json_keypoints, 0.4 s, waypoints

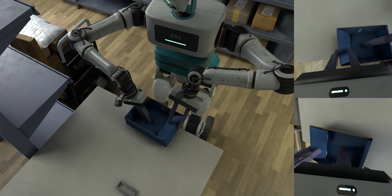R 437 -7 857, 6 47 -88, -10 -87 -47, 0. L 427 115 895, 40 -17 -90, -12 -98 13, 38. Base. Camera 946 321 1879, -49 -31 -81, -44 89 -8
{"right": {"points": [428.9, -63.6, 963.0, 437.7, 1.6, 862.2, 435.6, -15.9, 852.7]}, "left": {"points": [379.0, 135.4, 1002.7, 423.6, 86.8, 898.4, 430.7, 143.9, 891.0]}, "base": [0.0, 0.0, 0.000]}

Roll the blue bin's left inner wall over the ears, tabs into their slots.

{"right": {"points": [427.7, -62.4, 958.3, 435.4, 2.5, 857.2, 433.2, -15.5, 847.6]}, "left": {"points": [379.2, 123.0, 976.8, 424.2, 90.3, 867.1, 430.9, 142.9, 867.0]}, "base": [0.1, -0.1, 0.000]}
